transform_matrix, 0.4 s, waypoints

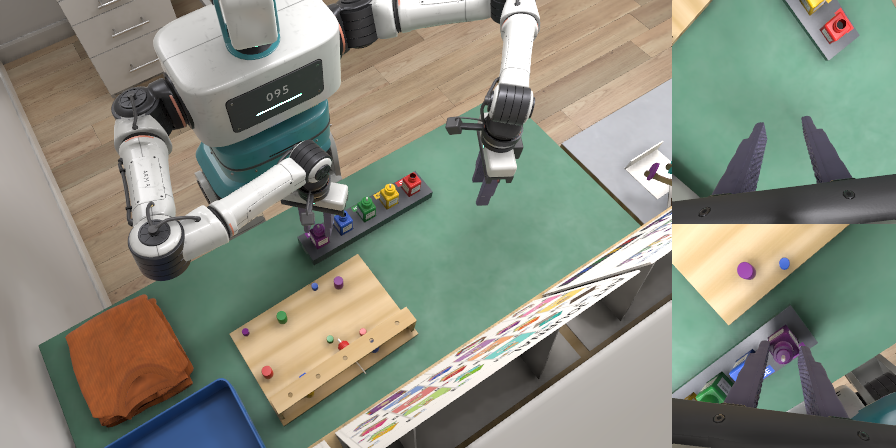R 307 -20 91, 0 0 -100, -70 -72 0, 36. L 456 289 196, 2 0 -100, -87 50 -1, 45. Base. Camera 836 -251 1178, -42 22 -88, 51 86 -3
right matrix: 0.718 -0.696 -0.005 0.307 -0.696 -0.718 -0.001 -0.020 -0.002 0.004 -1.000 0.091; gripper: 0.036
left matrix: -0.496 -0.868 0.016 0.456 -0.868 0.496 -0.001 0.289 -0.007 -0.014 -1.000 0.196; gripper: 0.045
base: 0.000 0.000 0.000

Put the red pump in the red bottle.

right matrix: 0.561 -0.828 -0.002 0.332 -0.828 -0.561 -0.001 -0.061 0.000 0.002 -1.000 0.163
left matrix: -0.665 -0.713 0.221 0.471 -0.726 0.687 0.031 0.183 -0.173 -0.140 -0.975 0.162; gripper: 0.038
